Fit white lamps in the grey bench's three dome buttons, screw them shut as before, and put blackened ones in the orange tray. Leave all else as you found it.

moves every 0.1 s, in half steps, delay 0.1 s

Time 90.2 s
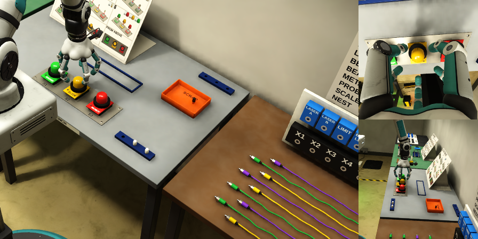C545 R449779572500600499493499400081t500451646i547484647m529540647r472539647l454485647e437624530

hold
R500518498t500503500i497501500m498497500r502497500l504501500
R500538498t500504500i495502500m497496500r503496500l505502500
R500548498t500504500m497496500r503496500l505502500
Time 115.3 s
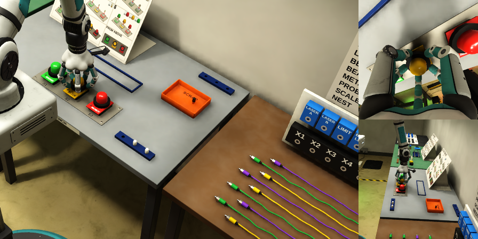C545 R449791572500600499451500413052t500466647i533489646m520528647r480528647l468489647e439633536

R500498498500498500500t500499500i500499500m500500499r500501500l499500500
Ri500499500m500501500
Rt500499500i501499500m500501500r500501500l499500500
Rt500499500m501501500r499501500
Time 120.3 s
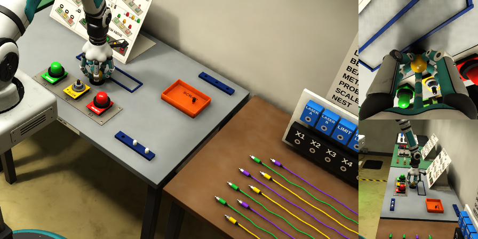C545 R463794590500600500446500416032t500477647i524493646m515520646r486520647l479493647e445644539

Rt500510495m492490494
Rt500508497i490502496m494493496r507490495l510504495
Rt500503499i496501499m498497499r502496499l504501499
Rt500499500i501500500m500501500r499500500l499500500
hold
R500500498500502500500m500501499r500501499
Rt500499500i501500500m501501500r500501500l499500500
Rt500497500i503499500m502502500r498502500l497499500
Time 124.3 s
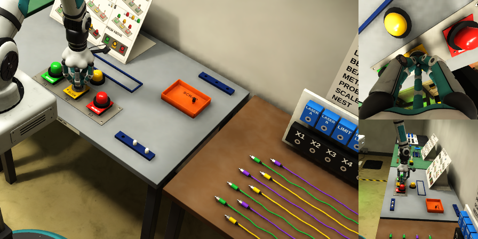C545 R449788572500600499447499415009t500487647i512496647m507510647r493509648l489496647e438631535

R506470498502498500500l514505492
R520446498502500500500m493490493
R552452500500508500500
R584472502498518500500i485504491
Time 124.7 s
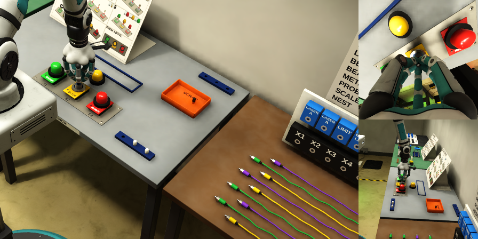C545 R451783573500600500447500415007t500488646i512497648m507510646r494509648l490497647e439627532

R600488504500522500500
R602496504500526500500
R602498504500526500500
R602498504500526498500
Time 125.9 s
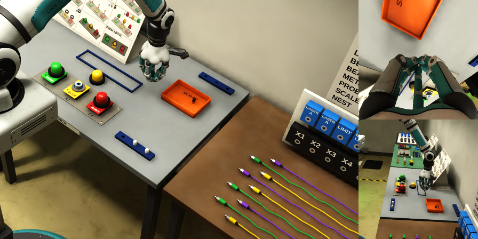C545 R519779578499600499409499459007t500488646i512496648m507510646r494509648l490497647e473646523

R596502504500526500500
R586508504500528500500
R560522502500528498500
R534532500500524498500
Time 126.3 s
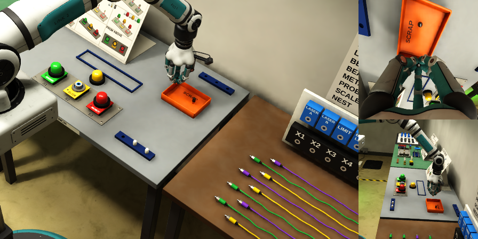C545 R537780579499600499403499475007t500488646i512496648m507510646r494509648l490497647e479656522

R512524500502514498500
hold
R498498498
hold
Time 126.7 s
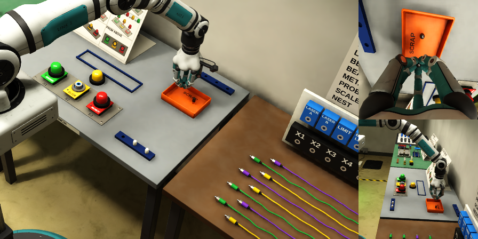C545 R542785580500600500401500487007t500488646i512496648m507510646r494509648l490497647e481663522

R500502498500500500500
R500520498
R498540498
R498546498
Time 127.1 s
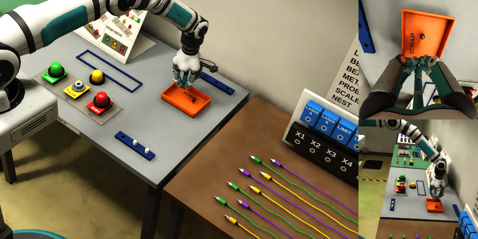C545 R542788579500600500401500487007t500488646i512496648m507510646r494509648l490497647e481667523

R498536498
R498520498
hold
R500498498
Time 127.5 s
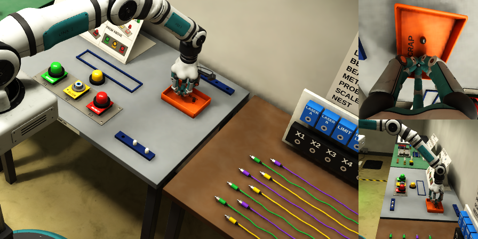C545 R542795580500600500401500487007t500488646i512496647m507509646r494509648l489497647e481672523

hold
Rt500506497i488503494m495493496r507491494l511503494
Rt500502499i496501498m498498499r502497498l504501498
R498498498500502500500t500499500i501500500m500501500r500501500l499500500
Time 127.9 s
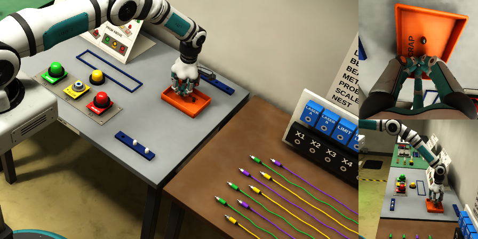C545 R542795580500600500401500487007t500487646i512496648m507510646r494509648l489496647e482672523

hold
Rm500500499r500500499
Rt500499499i501500499m501501499r500500499l499500499
Rt500497499i503499499m502502499r498502499l497499499
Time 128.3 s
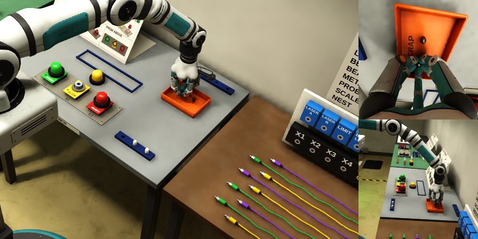C545 R541795580500600500401500488011t500486647i514496648m508511647r493510648l488496648e481672523

R500498498500502500500t500493500i508497499m504506500r495507499l492497499
Rt500491501i509497500m506508501r493510500l489496500
R500494498t500489501i510497500m507509501r493510500l489496500
R498484496t500493500m504506500
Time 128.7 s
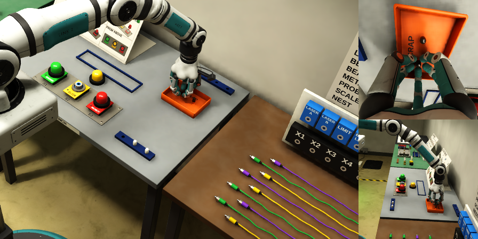C545 R542795580500600500401500489023t500479646i520494647m512516646r489516647l481494646e481672523

R496460492t500497500m502503500
R492442484i501499500r499501500
R476448458
R458468430
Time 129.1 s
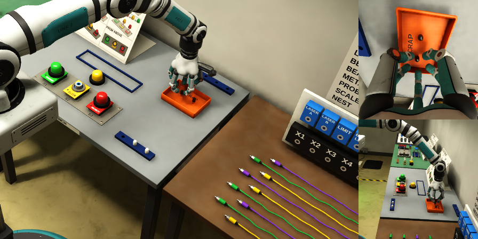C545 R541788578500600500401500489037t500473647i526492647m515521646r484522647l474491646e481664522

R448486414
R446496408
R444502406500498500500
R444502406
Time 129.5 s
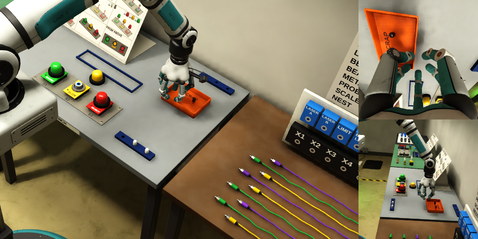C545 R529784559500600500401500488037t500473647i526492647m515521646r484522647l474491646e479642515

R444500406
R444500408
R444502408498498502500
R444502408
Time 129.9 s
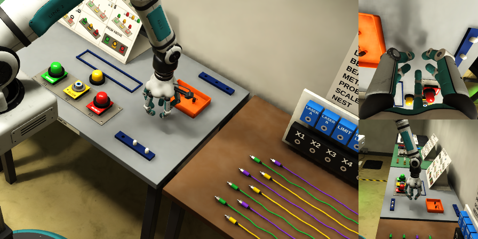C545 R519785541500600501401501488037t500473647i526492647m515521646r484522647l474491646e478634509

R446502410
R450502416
R458500430
R468500446
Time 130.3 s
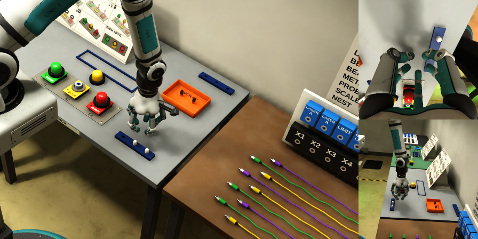C545 R506785520500600500401500487037t500473647i526492647m516521646r484522647l474491646e478626501

R482500470500498500500
R492500488
R498498496
hold
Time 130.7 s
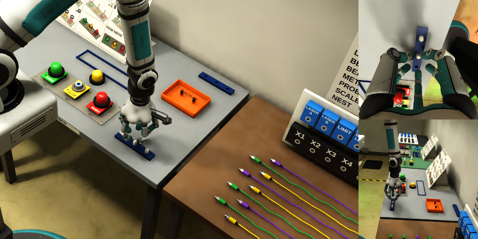C545 R503786514500600500401500486037t500473647i526492647m515521646r484522647l474491646e478625499

hold
R498512498t500502500i499501500m500499500r501499500l501500500
R498526498t500505500i495502500m497497500r503496500l504502500
R498534500t500505500
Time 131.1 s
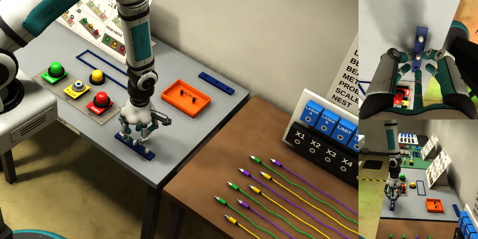C545 R503788514500600500401500486034t500475647i524492647m515520646r485521647l475492646e480628500

R498532500t500505500i495502500m497496500r503496500l504502500
R498528498t500505500i495502500m498496500r503495500l505501500
R498520496t500505500i495502500m498496500r503495500l505501500
R498510498t500505500i494501500m497496500r504495500l505501500
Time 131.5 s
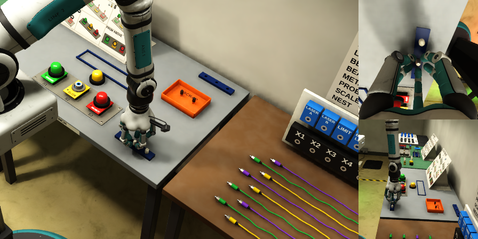C545 R503794514500600500401500486023t500481647i519494647m512517647r488516647l480493647e482632502

Rt500505500i494501500m497496500r504495500l505502500
Rt500505500i494502500m497496500r504495500l505502500
R500498498t500505500i494502499m497496500r504495499l505502500
R500498498500498500500t500506500i494502499m497496500r504495499l505502500
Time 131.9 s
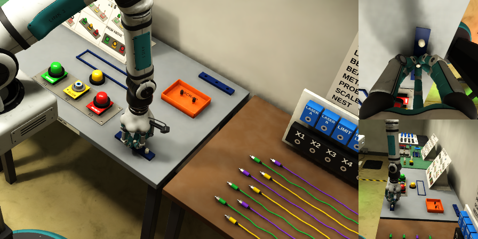C545 R503795514500600500401500486011t500487647i512496648m509512647r492511648l486496647e483633502

Rt500500499i498500499m497496500r501499499l505502500
Rt500503498i497501498m499498499r503496498l502501499
Rt500511494i486505492m492489492r509487491l512504492
R500498498500498500500t500519489i476508483m486481484r515479483l522507484
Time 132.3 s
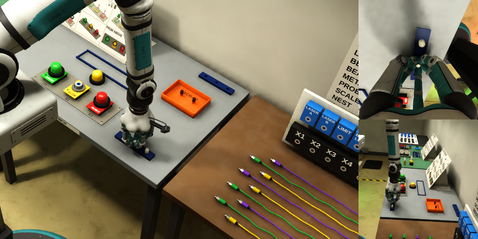C545 R503795514500600500401500485008t500488647i511496647m507510647r493510648l488496647e483633502

R500494498t500523485i470510476m482476477r519473475l528509477
R498470498i471509477
R496442500l527508479
R490420508r519474476
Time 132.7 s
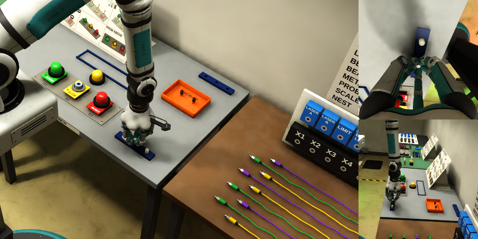C545 R503791514500600500401500484006t500490647i510497647m507509646r493509647l489497646e482631501

R478416522
R458444546
R440476566500502500500
R430494574
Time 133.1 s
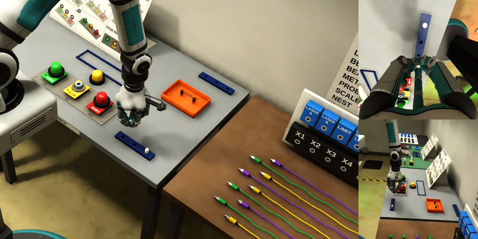C545 R494777524500600500401500485006t500490647i510497647m507509646r493509647l489497646e468618503

R430498576
R430500574
R430500574
R430498574
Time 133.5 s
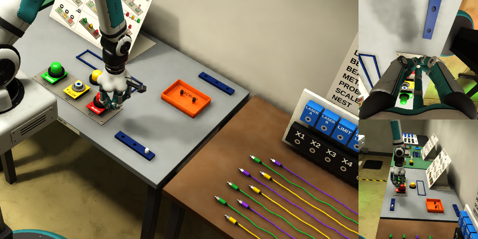C545 R481777538500600499401500485006t500490647i510497647m507509646r493509647l489497646e460618511

R430498574
R430498574502502502500
R432498574
R432498572
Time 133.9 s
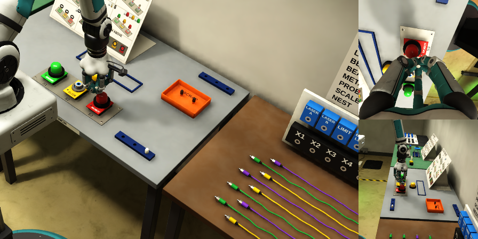C545 R465777555500600500401500486006t500490647i510497647m507509646r493509647l489497646e449619520

R434502572
R442514562
R454526548
R474532528
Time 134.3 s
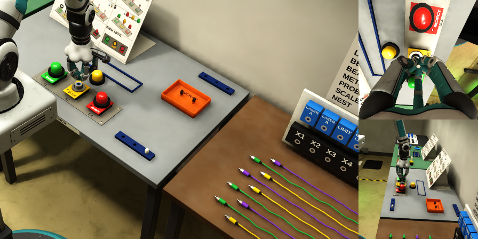C545 R451780571500600500401500486006t500490647i510497647m507509646r493509647l489497646e438625530

R490532510
R498520498
hold
hold
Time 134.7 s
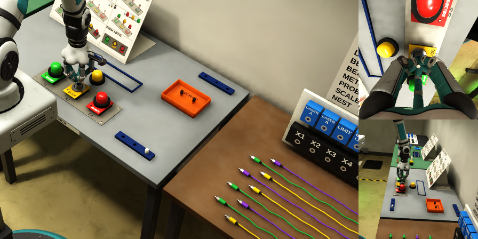C545 R449785572500600500401500486006t500490647i510497647m507509646r493509647l489497646e438628533

hold
R502502498
R504504498
R502506498
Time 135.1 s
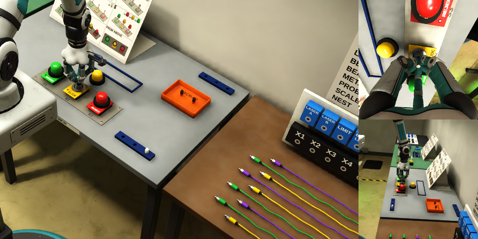C545 R449785572500600500401500486006t500490647i510497647m507509646r493509647l489497646e438629533

R500504498
R500504498
R500506496
Rt500521486l526507480
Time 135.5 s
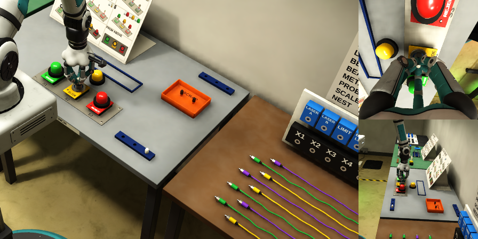C545 R449787572500600500401500486006t500490647i510497647m507509646r493509647l489497646e438630534

hold
hold
hold
R500504498t500511493i484505490m491487490r511485489l514504491
R500510498t500501500i499500500m500499500r500499500l501500500
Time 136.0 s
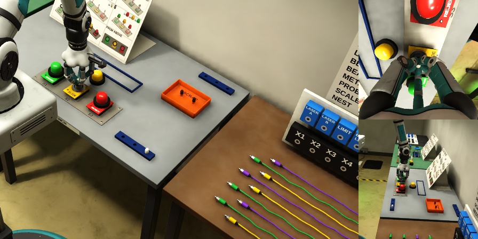C545 R449788572500600500401500486006t500490647i510497647m507509646r493510647l489497646e439631534

R500508498t500499500i501500500m500501500r500501500l499500500
R500502498500502500500
R500502498t500500499i500500499m500500499r500500499l500500499
Rt500499499i501500499m500501499r500500499l499500499
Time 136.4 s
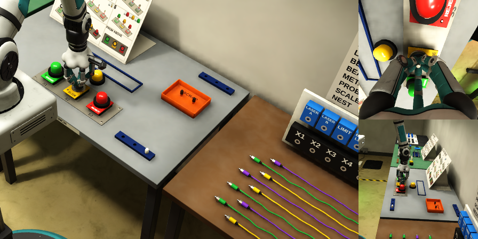C545 R449789572500600500401500487010t500487647i512496647m508511647r492511648l487496647e439632535

Rt500495499i505499499m503504499r497504499l496498499
Rt500491500i509497500m506507500r494507499l491497500
R500498498500502500500t500489500i511496500m507509500r493509499l489496500
R500496498t500490500i511496500m507509501r494509500l489496501
